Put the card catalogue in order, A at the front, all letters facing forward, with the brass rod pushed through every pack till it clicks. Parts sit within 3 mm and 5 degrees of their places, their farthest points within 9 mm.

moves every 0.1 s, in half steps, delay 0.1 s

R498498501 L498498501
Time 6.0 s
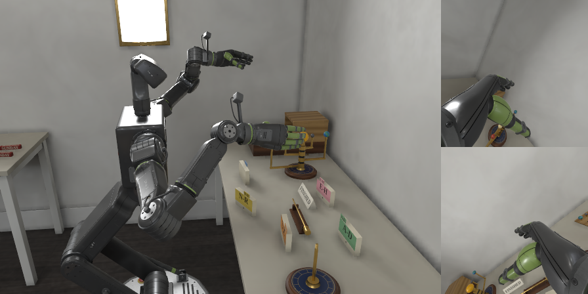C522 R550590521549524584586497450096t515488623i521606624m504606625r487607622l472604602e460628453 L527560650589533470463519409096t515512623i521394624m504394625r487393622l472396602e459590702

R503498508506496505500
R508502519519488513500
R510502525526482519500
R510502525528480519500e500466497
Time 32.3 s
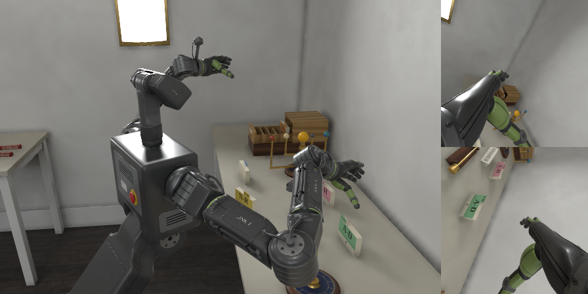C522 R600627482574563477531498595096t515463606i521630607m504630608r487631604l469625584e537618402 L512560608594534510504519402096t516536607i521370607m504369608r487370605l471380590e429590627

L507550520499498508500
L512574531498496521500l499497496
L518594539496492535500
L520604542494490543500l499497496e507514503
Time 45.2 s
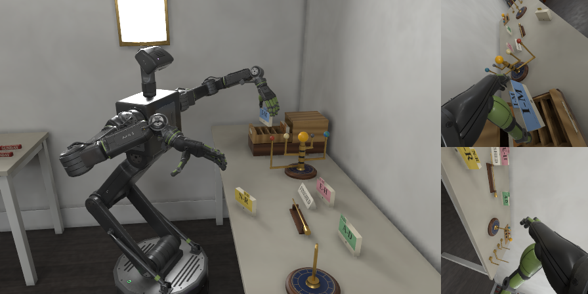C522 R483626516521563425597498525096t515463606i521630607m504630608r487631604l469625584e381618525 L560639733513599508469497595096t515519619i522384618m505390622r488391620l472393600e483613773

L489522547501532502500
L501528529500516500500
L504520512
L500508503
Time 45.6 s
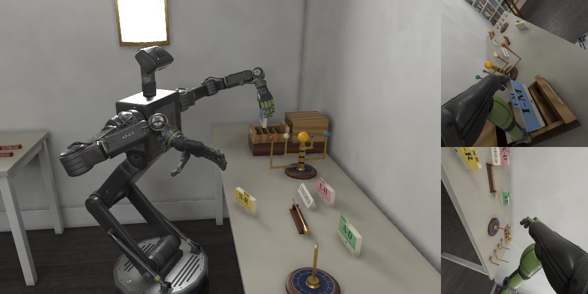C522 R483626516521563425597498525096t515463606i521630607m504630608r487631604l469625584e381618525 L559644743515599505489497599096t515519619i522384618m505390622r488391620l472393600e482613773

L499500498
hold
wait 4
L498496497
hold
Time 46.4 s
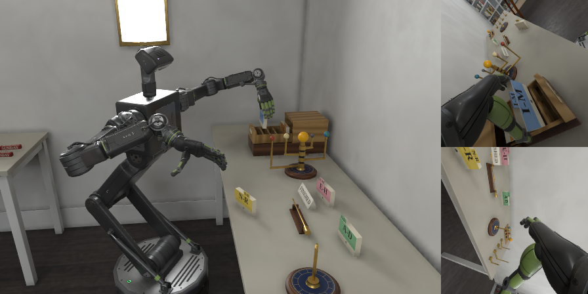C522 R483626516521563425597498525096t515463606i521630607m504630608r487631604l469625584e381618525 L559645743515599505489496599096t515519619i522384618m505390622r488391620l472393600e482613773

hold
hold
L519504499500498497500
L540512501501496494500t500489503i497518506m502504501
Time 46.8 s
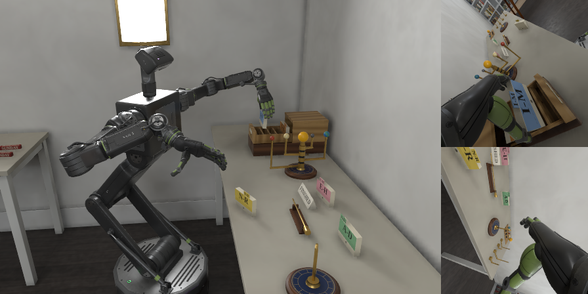C522 R483626516521563425597498525096t515463606i521630607m504630608r487631604l469625584e381618525 L559645743515599505488496599096t516519619i522384618m505390622r488391620l472393600e482613773

L552520500501496494500
L552522500503496493500
L534524500501498494500
L513526501
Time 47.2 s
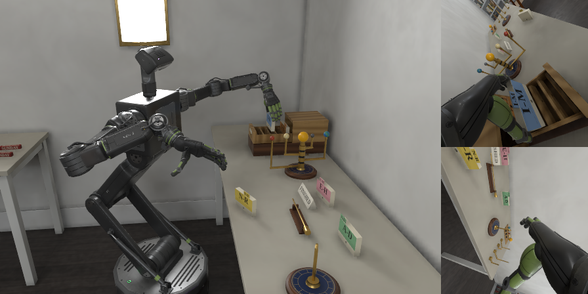C522 R483626516521563425597498525096t515463606i521630607m504630608r487631604l469625584e381618525 L571649743519598507485496599096t516519619i522384618m505390622r488391620l472393600e489613769

L500526500
L497526500
L497532500
L497538500
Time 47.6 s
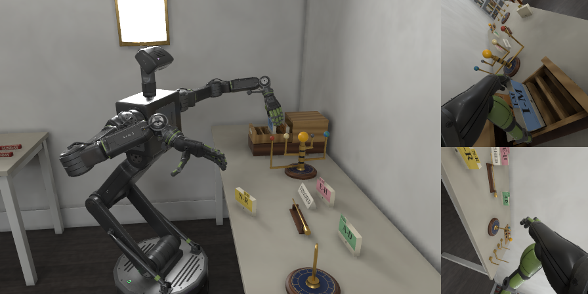C522 R483626516521563425597498525096t515463606i521630607m504630608r487631604l469625584e381618525 L571656743519598506485497599096t516519619i522384618m505390622r488391620l472393600e489614769

L497534500
L497524500
L497510500
Lt498489503i498518506
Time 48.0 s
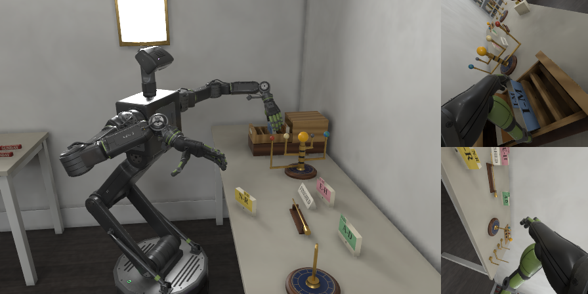C522 R483626516521563425597498525096t515463606i521630607m504630608r487631604l469625584e381618525 L571663743520598506485497599096t516519619i522384618m505390622r488391620l472393600e488615769

L499502498
hold
R501502502 Lt498491503i498513505m502503501
R508508514500496500500 Lt500497501i499504502m501501500
R515518528501490502500 L499500498t500501499i500499499m500499499r500499499l500499499
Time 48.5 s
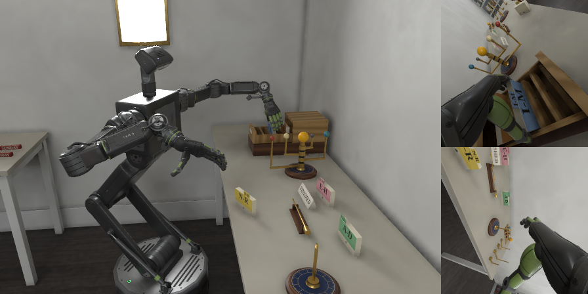C522 R483627517521563425597498526096t515463606i521630607m504630608r487631604l469625584e381618525 L571663743520598506485497599096t515520619i522384618m505390623r488391620l472393600e488615769

R522528541503476500500 L499498498t501503498i500497498m500496498r500496498l500497498
R526534550504460502500 L499494498t501505497i500496497m500495497r500494497l500495496
R525536553505450504500 L495476496t501513491i499487489m500481486r500482487l498485486
R524536551505446504500 L489458491t499514486m500484487
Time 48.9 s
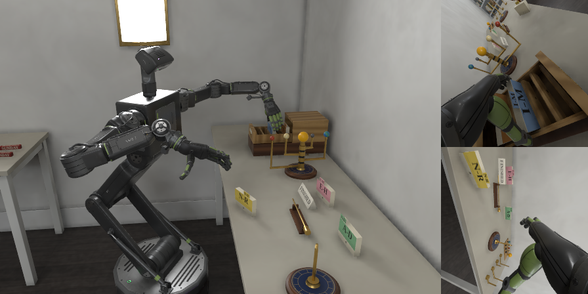C522 R489633527536565433588499547096t515463606i521630607m504630608r487631604l469625584e381619525 L571662743519598506485497599096t516525617i522379615m504385620r488386618l472390598e488615769

R523536550507446503500 L471438476t498510490i499493493m500488490
R525536549505446504500 L454426456500504500500t499503495m500496497r500494494
R526534547505446504500 L436434435500508500500r500496497l499496495
R528534546503446505500 L425452418500510500500t500500501l499496495
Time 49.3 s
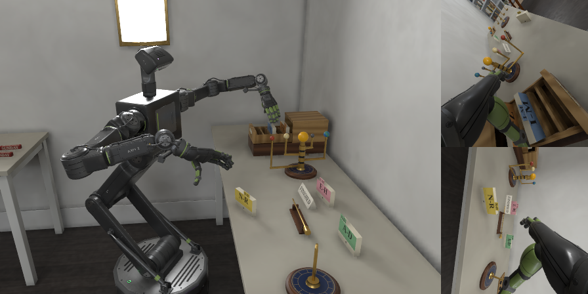C522 R495642539557568454563500578096t515463606i521630607m504630608r487631604l469625584e382620525 L564649736520598506487497599096t515537605i521370606m504370608r487371605l470379588e485614772

R529534548503446505500 L417462411500512500500
R529534551502446506500 L416462410498512501500
R529534548502446506500 L416462410498512501500
R530534550501446504500 L416464410498512501500
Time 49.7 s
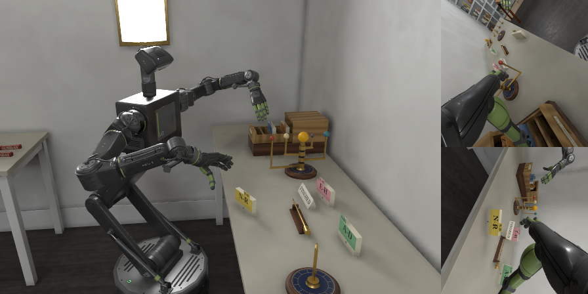C522 R502650551568571481527500596096t515463606i521630607m504630608r487631604l469625584e393630525 L546641717521598505496496600096t515537607i521370606m504370608r487369604l470376585e479613775

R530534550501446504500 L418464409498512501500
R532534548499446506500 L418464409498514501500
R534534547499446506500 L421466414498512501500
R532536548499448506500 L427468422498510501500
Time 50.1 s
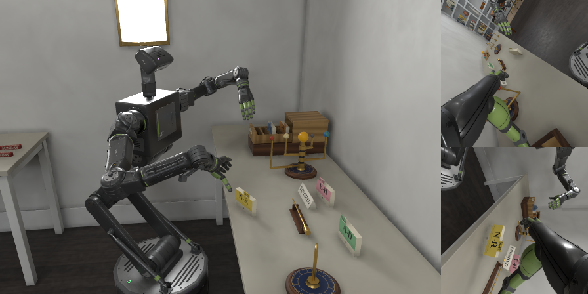C522 R509658563567574510486500599096t515463606i521630607m504630608r487631604l469625584e411641527 L529633697521598503505496600096t515537607i521370606m504370608r487369604l470376585e481613774

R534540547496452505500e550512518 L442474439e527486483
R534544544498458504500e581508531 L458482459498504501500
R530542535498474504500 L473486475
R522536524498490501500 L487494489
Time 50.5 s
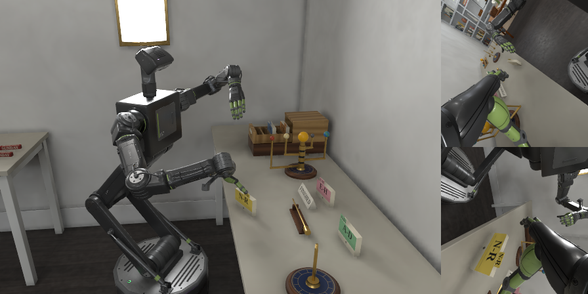C522 R517667574557576531453499588096t515463606i521630607m504630608r487631604l469625584e430644534 L518628685521598502509496600096t515537607i521370606m504370608r487369604l470376584e486610770

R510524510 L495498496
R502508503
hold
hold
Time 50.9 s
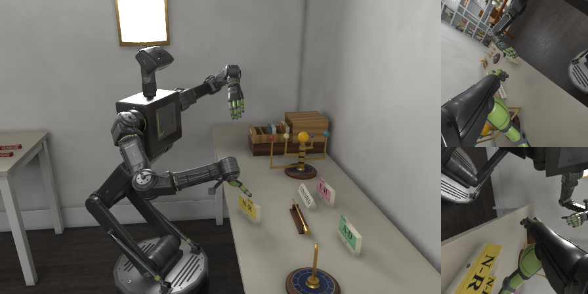C522 R519672576556577531452500588096t515463606i521630607m504630608r487631604l469625584e435647537 L518628684521598501509497600096t515537607i521370606m504370608r487369604l470376584e487609770

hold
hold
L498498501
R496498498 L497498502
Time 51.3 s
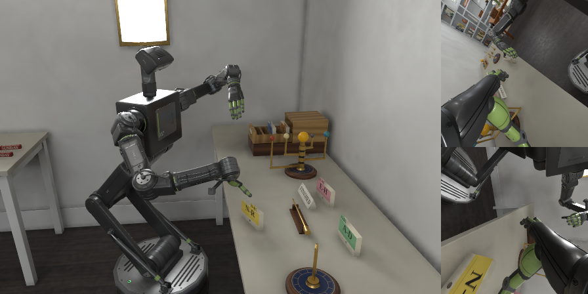C522 R519672576556577531452500588096t515463606i521630607m504630608r487631604l469625584e435647537 L518628684521598501509497600096t515537607i521370606m504370608r487369604l470376584e487609770

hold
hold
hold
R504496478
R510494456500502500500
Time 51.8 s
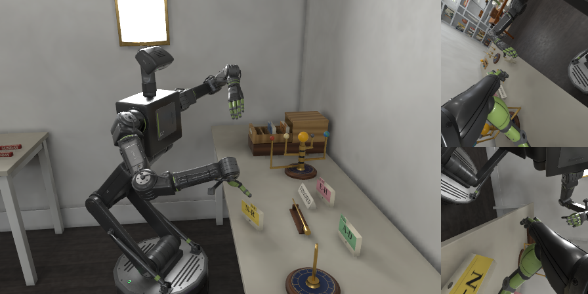C522 R519672576557577531452500588096t515463606i521630607m504630608r487631604l469625584e434647537 L518628684521598501509497600096t515537607i521370606m504370608r487369604l470376584e487610770

R514492436502504499500
R517492424502504499500
R520492417500504500500
R520498424500504500500
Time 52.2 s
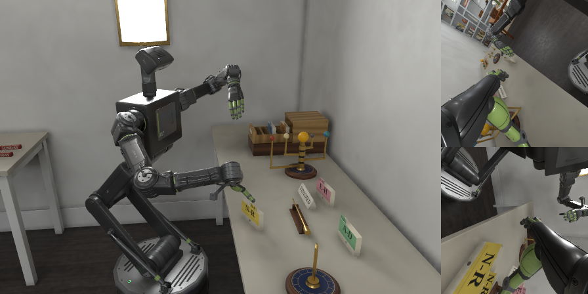C522 R522671563558576530454499589096t515463606i521630607m504630608r487631604l469625584e437644537 L518628684521598501509497600096t515537607i521370606m504370608r487369604l470376584e487610770

R518514453
R517532483
R517540500
R516542508
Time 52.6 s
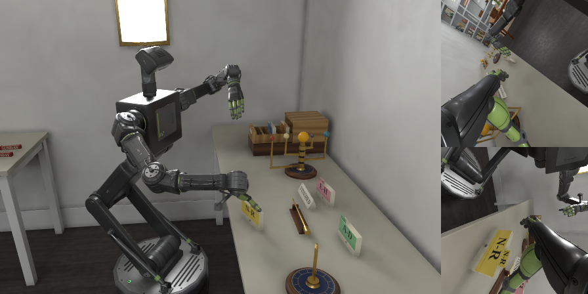C522 R527674552558576530455499589096t515463606i521630607m504630608r487631604l469625584e444641540 L518628684521598501509497600096t515537607i521370606m504370608r487369604l470376584e487610770

R513536508
R509528506
R504514502
R500504500
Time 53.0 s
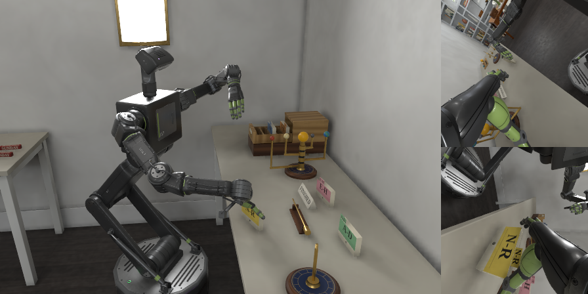C522 R530682553558576530455499589096t515463606i521630607m504630608r487631604l469625584e447643543 L518628684521598501509497600096t515537607i521370606m504370608r487369604l470376584e487610770

hold
hold
Rt500504505i500495505m500495505r500495505l502495506
Rt500505505
Ri500494505m500495504l502495505
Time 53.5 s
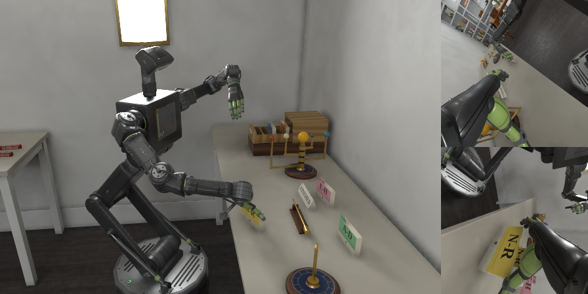C522 R531683553558576529455499590096t515464607i521629608m504629609r487630605l470624585e448643544 L518628684521598501509497600096t515537607i521370606m504370608r487369604l470376584e487610770

Rt500498498i500493505m500495504r500495504l501495505
Ri500493505m500495504r500495504l501496504
Ri500499500m500495504r500495504
Ri500501499m500495504r500495504l500496504
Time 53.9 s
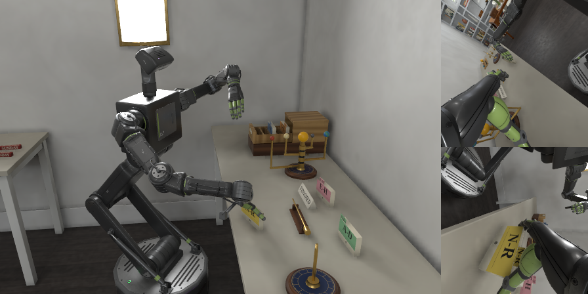C522 R531683553558576529455499590096t515465608i521622614m504622615r487623611l472617593e448643543 L518628684521598501509497600096t515537607i521370606m504370608r487369604l470376584e487610770

Rm500495503r500495504l500495504
Rm500495503r500495504l500495504
Rt500504502i500498501m500499500r500497502l500499500
Rt500509506i500495503m500498500l500501499
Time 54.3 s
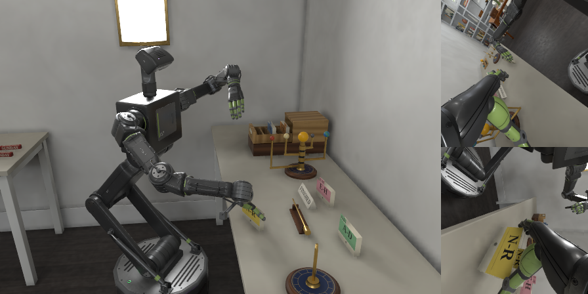C522 R531683553558576529455499590096t515464607i521622613m504617619r487617616l472611597e448643543 L518628684521598501509497600096t515537607i521370606m504370608r487369604l470376584e487610770

Rt500514509i499492504m500497500
Rt500513508i499492504m500496501
Rt500511506i500493503m500494502r500498501l500498502
Rt499509504i500492504m500491504r500495503l500496503
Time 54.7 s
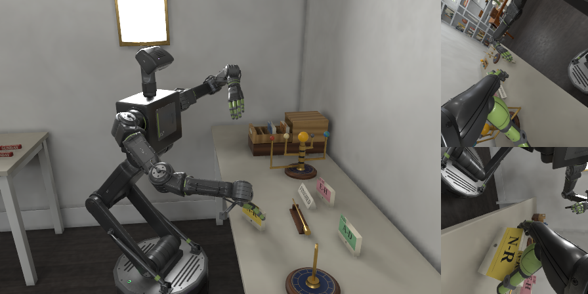C522 R531683553558576529455499590096t516476616i521615617m504616619r487615617l472612596e448643543 L518628684521598501509497600096t515537607i521370606m504370608r487369604l470376584e487610770

Rt499509504i500492504m500490504r500494503l500495504
Rt500510503i500493503r500495503l500495503
Rt501510503i500494503m500494503r500495502l500495503
Rt501509502i500495502m500495502r500496502
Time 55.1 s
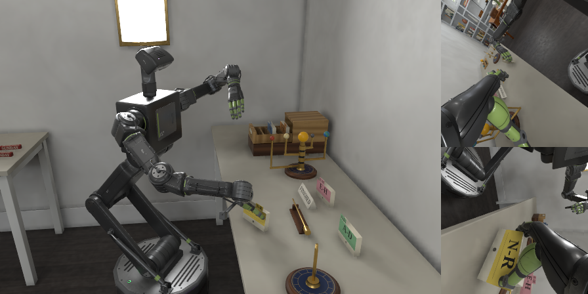C522 R530683553558576529455499590096t515487620i521606621m504607623r488610620l472607600e448643543 L518628684521598501509497600096t515537607i521370606m504370608r487369604l470376584e487610770

Rt500507502i500495502m500495502r500496501l500497502
Rt500513504i500489505m500488502r500489500l500492504
Rt500512503m500489501
Ri500492503
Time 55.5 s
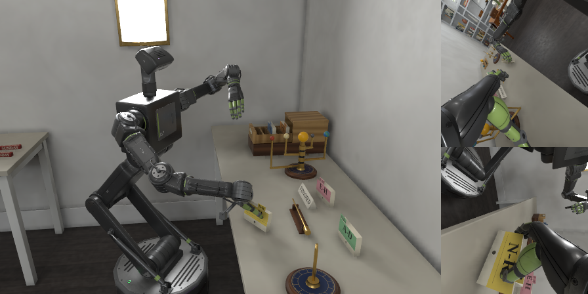C522 R531683553558576529455499590088t516498624i521600625m504602625r488603622l472602603e448643543 L518628684521598501509497600096t515537607i521370606m504370608r487369604l470376584e487610770

Ri500495501
Rt499510502i500490499m500491499r500491500l501493503
Rt500510501i500491498m500490499l501492503
Ri500493498r500492500
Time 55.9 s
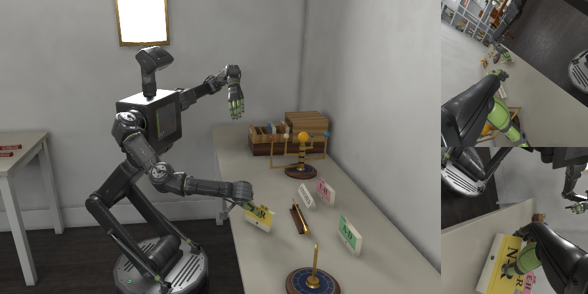C522 R531683553558576529455499590068t516508626i521589628m504592625r488594621l472595606e448643543 L518628684521598501509497600096t515537607i521370606m504370608r487369604l470376584e487610770

Rt500504500i500499499m500497500r500498500l500498501
Rt499487500i500512498m500510499r500510499l499510497
Rt499464492i500533490m500531492r500526494l498522489
Rt499452481i501543482m500542485r500537487l497533476
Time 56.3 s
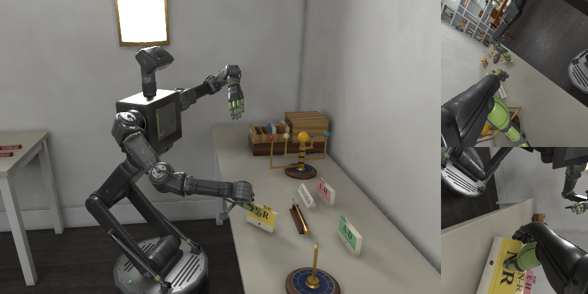C522 R531683553558576529455499590058t516513627i521585626m504587625r488589621l472592608e448643543 L518628684521598501509497600096t515537607i521370606m504370608r487369604l470376584e487610770

Rt498462480i501534483
Rt499480486m500517490
Rt500493494i500506496r500509494l500505494
Rt501498498
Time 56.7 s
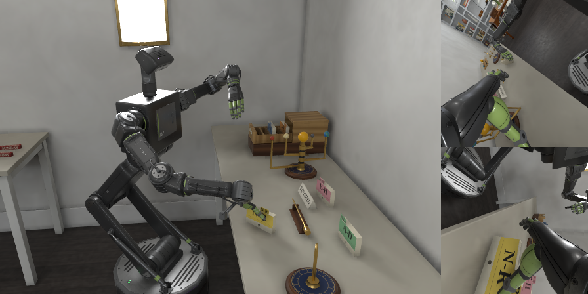C522 R531683553558576529455499590096t514465608i522628608m504628610r488625609l469624585e448643543 L518628684521598501509497600096t515537607i521370606m504370608r487369604l470376584e487610770

Rm500501499l500501499
hold
R497498500r500500499
R494498499
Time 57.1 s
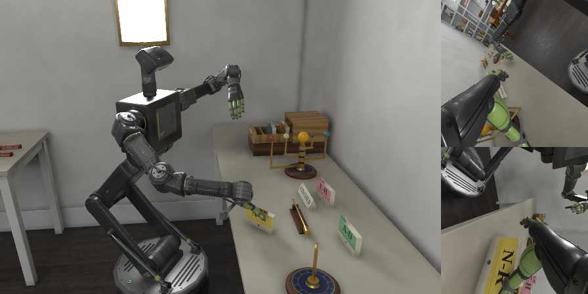C522 R531683553558576529455499590096t515464607i521630607m504630608r488631605l469625583e448643543 L518628684521598501509497600096t515537607i521370606m504370608r487369604l470376584e487610770

R493498497
R494496495
R494492495
R491486494
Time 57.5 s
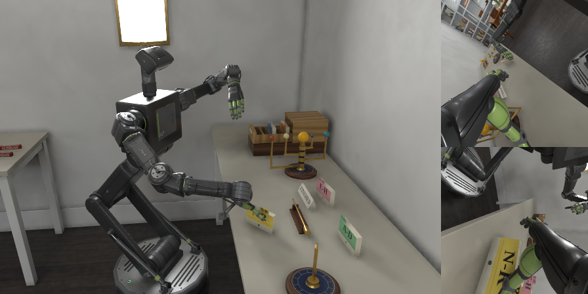C522 R530683553558576529455499590096t515464607i521630607m504630608r487631604l469625583e447643543 L518628684521598501509497600096t515537607i521370606m504370608r487369604l470376584e487610770

R491478494
R491472494
R491470494
R492480496
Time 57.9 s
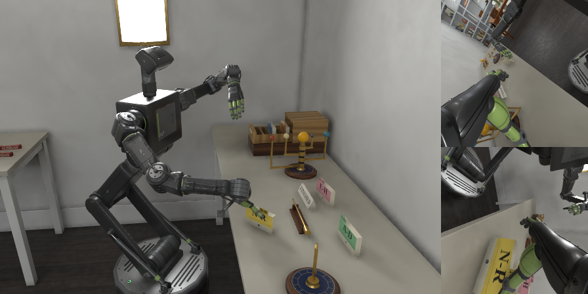C522 R528679551558576529455499590096t515464607i521630607m504630608r487631604l469625583e446642541 L518628684521598501509497600096t515537607i521370606m504370608r487369604l470376584e487610770

R496492498
hold
hold
hold
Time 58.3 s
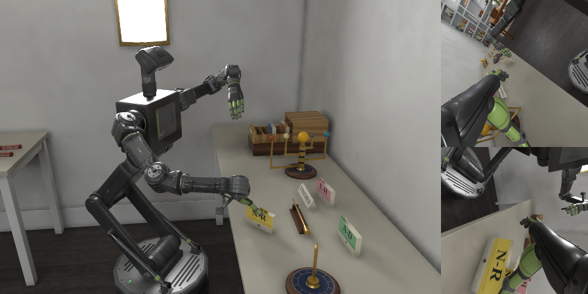C522 R528677551558576529455499590096t515464607i521630607m504630608r487631604l469625583e445641541 L518628684521598501509497600096t515537607i521370606m504370608r487369604l470376584e487610770

hold
R488480501e489490488
R476464500
R447462498500498500500
R421472500500494500500
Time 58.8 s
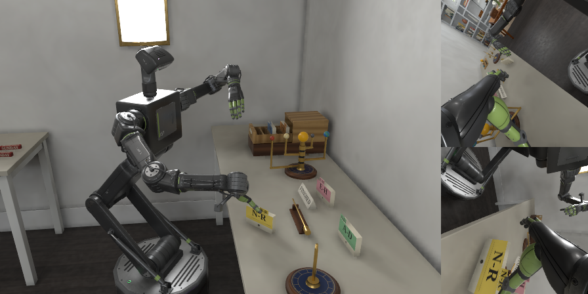C522 R526673551558576529455500590096t515464607i521630607m504630608r487631604l469625583e442640538 L518628684521598501509497600096t515537607i521370606m504370608r487369604l470376584e487609770

R423480498500494500500 L497498500
R440488498500494500500
R466494500
hold
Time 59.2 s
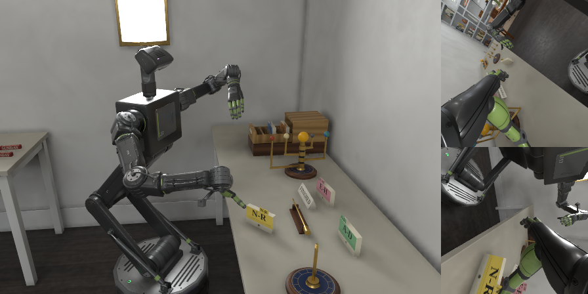C522 R511668550557576531452500588096t515464607i521630607m504630608r487631604l469625583e428642532 L517628684521598501509497600096t515537607i521370606m504370608r487369604l470376584e487609770

hold
R498498501
hold
hold
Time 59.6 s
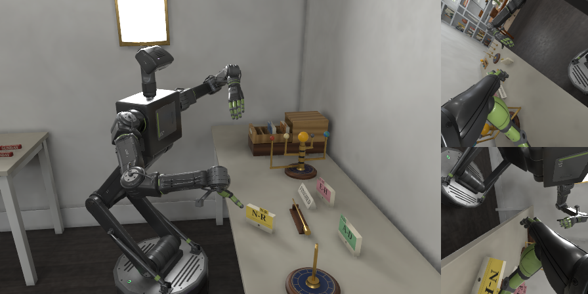C522 R509668550557576531451500587096t515464607i521630607m504630608r487631604l469625583e427642532 L518629684521598501509497600096t515537607i521370606m504370608r487369604l470376584e487609770

B501499501
B506494509
B516484523
B527473537
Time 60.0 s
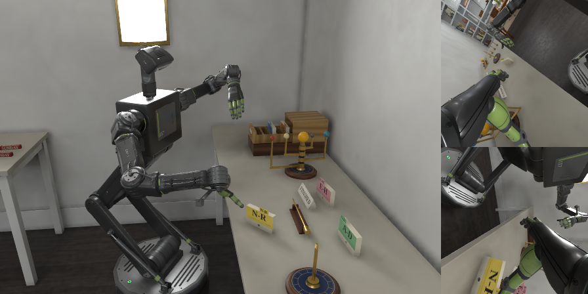C522 R510668551556576532451500587096t515464607i521630607m504630608r487631604l469625583e428642530 L518628685521598501508497600096t515537607i521370606m504370608r487369604l470376584e486609770

B536466548
B540462553
B539463552
B534468545
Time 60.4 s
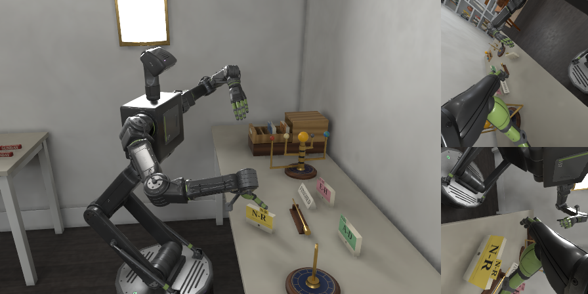C522 R532668546552576539440500580096t515464607i521630607m504630608r487631604l469625583e453642516 L521628679520598504495497600096t515537607i521370606m504370608r487369604l470376584e479609760

B525477534
B513488519
hold
hold
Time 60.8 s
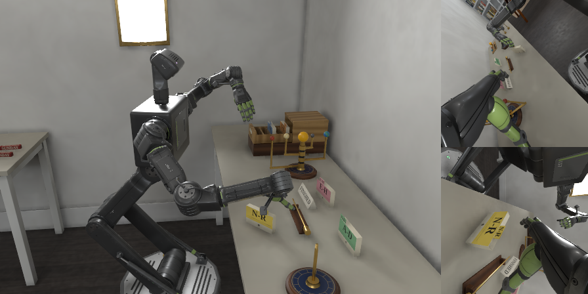C522 R551669544547576545431499573096t515464607i521630607m504630608r487631604l469625583e474642506 L525629676519598507484496599096t515537607i521370606m504370608r487369604l470376584e473610753

R495496503500500500500
hold
hold
hold
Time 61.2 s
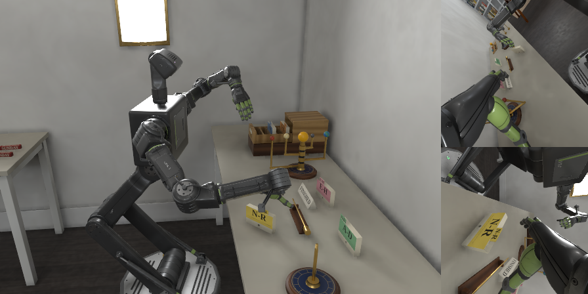C522 R549668546547576545431500573096t515464607i521630607m504630608r487631604l469625583e474642507 L524628678520598506484497599096t515537607i521370606m504370608r487369604l470376584e473609753

R499498498
hold
hold
hold
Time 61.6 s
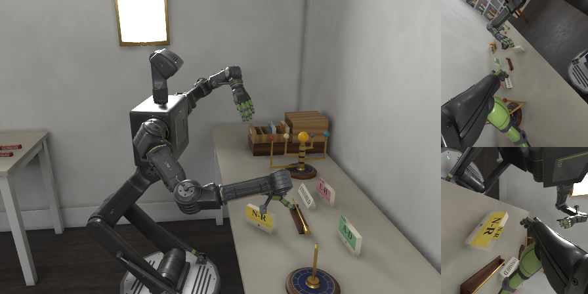C522 R550668545547576545431500573096t515464607i521630607m504630608r487631604l469625583e474642507 L525628677520598506484497599096t515537607i521370606m504370608r487369604l470376584e473609753

R482496496
R464492491500498500500
R445488485500496500500
R434486483500494500500
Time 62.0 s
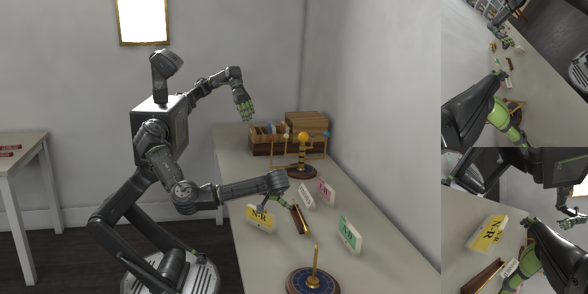C522 R546668544547576545431500572096t515464607i521630607m504630608r487631604l469625583e471642505 L525629677520598506484497599096t515537607i521370606m504370608r487369604l470376584e473609753

R439494487500494500500
R457506494500496500500
R482520503
R499528508500498500500
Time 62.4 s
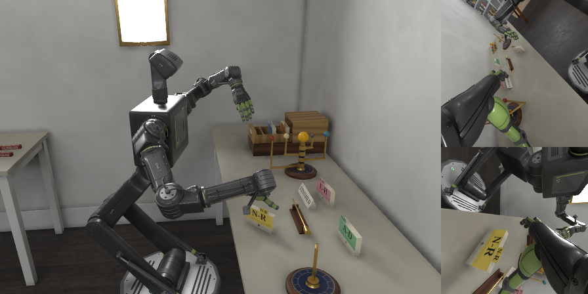C522 R534667541545576546428500570096t515464607i521630607m504630608r487631604l469625583e461641499 L524628677520598506484497599096t515537607i521370606m504370608r487369604l470376584e473609753

R503522508
R503510505
hold
hold
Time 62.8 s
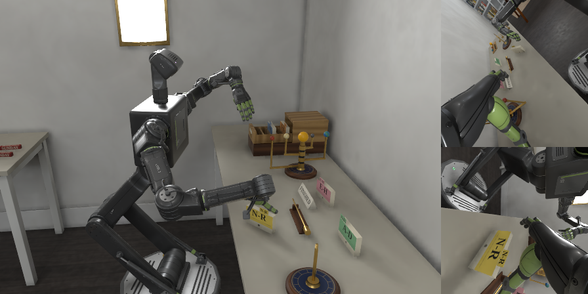C522 R534672543545576546428500569096t515464607i521630607m504630608r487631604l469625583e461643500 L525628677520598506484497599096t515537607i521370606m504370608r487369604l470376584e473609753

hold
R503514505501502502500t500505505i500494505m500495505r500495505l501496505
R510530510503504500500
R514538512i500494505m500495505r500495504l501496505
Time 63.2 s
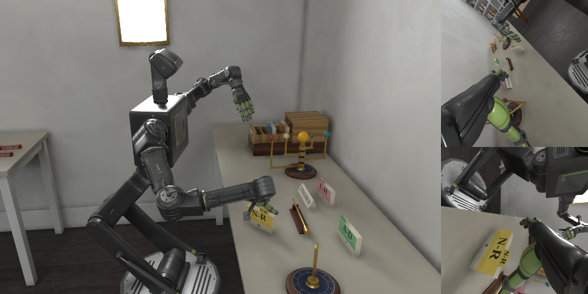C522 R535674544545576546429499570096t515466609i521627610m504628610r488628607l470623586e461644500 L524628677520598506484497599096t515537607i521370606m504370608r487369604l470376584e473609753

R515536514t500503502i500495504m500494504r500494504l502495505
R512532514t500503502i500495504m500494504r500495504l501495505e510506507
R507526510t500503502i500495504m500494504r500496504l501496504e506504505
R503512505t500503502i500495504m500495504r500496503l500496503
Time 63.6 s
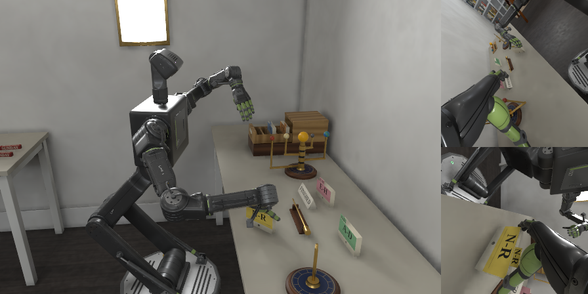C522 R538682546545576547429499570096t515470613i521621615m504621616r488622612l471617592e463647503 L525629677520598506484497599096t515537607i521370606m504370608r487369604l470376584e473609753

R500504503t501503502i500499500m500495504r500495504l500496504
Rt501504502i500500499m500495503r500494504l500496504
Rt501505503m500499500r500495503l500496504
Ri500499500m500498500r500495503l500496503
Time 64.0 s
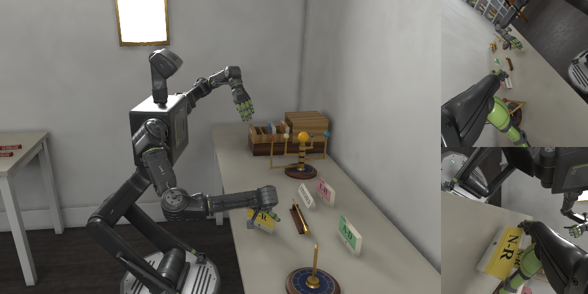C522 R539683547546576546429500571096t514473614i521620615m504617620r488616617l471613596e464648503 L524628677520598506484497599096t515537607i521370606m504370608r487369604l470376584e473609753

Rt501505502i500496502m500496501
Rt502510504i500492504m500493502
Rt502514505i499490505m500491503
Rt501511504m500491502
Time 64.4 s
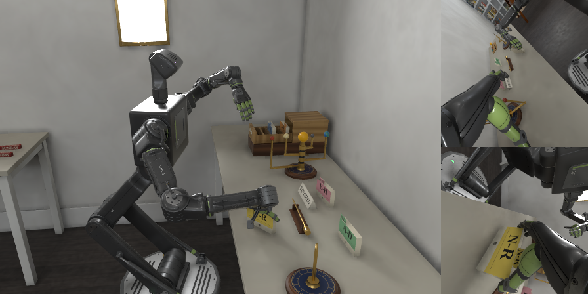C522 R539683547546576546429500571096t514479617i521617616m504616619r488612619l472607600e464648503 L524628677520598506484497599096t515537607i521370606m504370608r487369604l470376584e473609753

Rt501513505i499489505m500489504r500498501l500500499
Rm501489503
Rt500511504
R500498500
R501480502
